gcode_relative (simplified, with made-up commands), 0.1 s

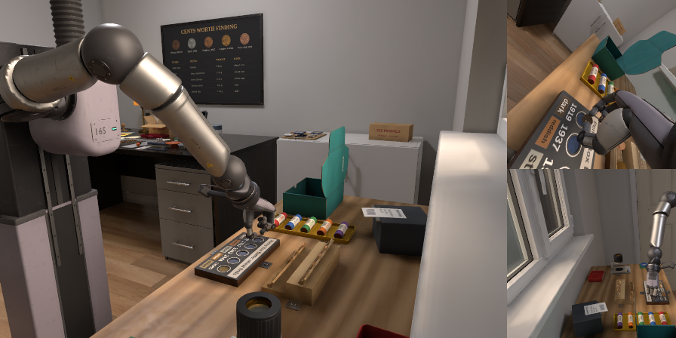R 490 53 785, 4 -1 -100, 36 93 1, 7, tips 15 25 90, 15 52 91, 5 38 54, -9 35 49. Base. Camera 750 -662 1130, -35 91 -23, 94 35 -2

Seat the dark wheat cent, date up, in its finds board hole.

G91 G1 X0.1 Y0.3 Z-0.1 A0.1 B0.2 C0.1 S0.0
